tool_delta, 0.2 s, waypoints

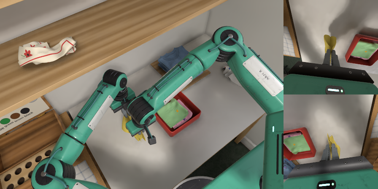R -55 767 357, -8 99 11, -82 0 -57, 8. L -117 764 440, 10 99 -14, 82 0 58, 6. Base. Camera 938, -5 81 58, 100 7 0

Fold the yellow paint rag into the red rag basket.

R500500501500500500498 L500500500500500500501 B500500500
